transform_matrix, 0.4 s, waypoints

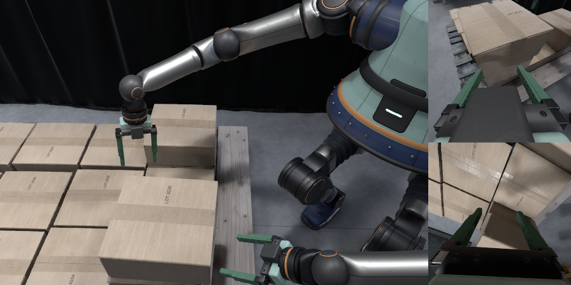R 524 -491 465, 17 7 -98, -89 44 -12, 80. L 527 -92 456, 26 -80 -54, -93 -35 6, 80. Camera 798 138 1159, -49 -53 -69, -73 68 -1
right matrix: -0.426 -0.889 0.167 0.524 -0.894 0.443 0.074 -0.491 -0.140 -0.117 -0.983 0.465; gripper: 0.080
left matrix: 0.240 -0.934 0.263 0.527 -0.493 -0.351 -0.796 -0.092 0.836 0.061 -0.545 0.456; gripper: 0.080

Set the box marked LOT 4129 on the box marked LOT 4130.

right matrix: -0.448 -0.877 0.177 0.419 -0.894 0.431 -0.125 -0.607 0.033 -0.214 -0.976 0.453
left matrix: 0.231 -0.956 0.183 0.457 -0.582 -0.286 -0.761 -0.132 0.780 0.069 -0.622 0.438
